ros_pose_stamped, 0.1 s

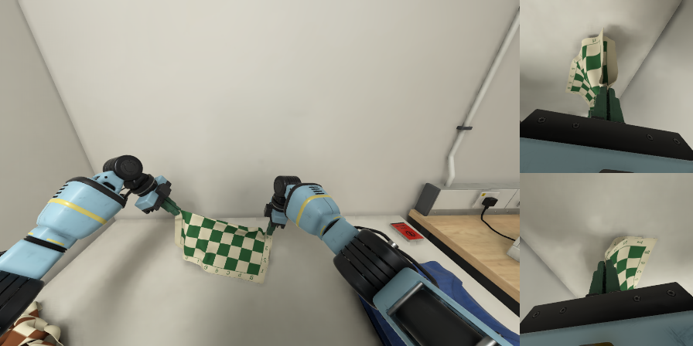R 651 -38 963, 5 25 -97, -100 -3 -6, 2. L 635 292 1070, 26 -40 -88, 96 3 27, 2. Base. Head 0 25. Camera 144 0 1443, 91 0 -42, 0 -100 0
right_pose: {position: {x: 0.6514, y: -0.0380, z: 0.9629}, orientation: {x: -0.715, y: 0.687, z: 0.071, w: 0.107}}
right_gripper: {position: 0.0024}
left_pose: {position: {x: 0.6346, y: 0.2918, z: 1.0700}, orientation: {x: 0.693, y: 0.678, z: -0.049, w: 0.241}}
left_gripper: {position: 0.0023}
base: {forward: 0.0000, left: 0.0000, turn_left: 0.000}
head: {pan: 0.001, tilt: 0.436}

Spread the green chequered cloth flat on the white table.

right_pose: {position: {x: 0.6516, y: -0.0384, z: 0.9592}, orientation: {x: -0.714, y: 0.689, z: 0.071, w: 0.106}}
right_gripper: {position: 0.0018}
left_pose: {position: {x: 0.6354, y: 0.2915, z: 1.0665}, orientation: {x: 0.694, y: 0.677, z: -0.050, w: 0.242}}
left_gripper: {position: 0.0013}
base: {forward: -0.0001, left: -0.0001, turn_left: 0.000}
head: {pan: 0.000, tilt: 0.440}
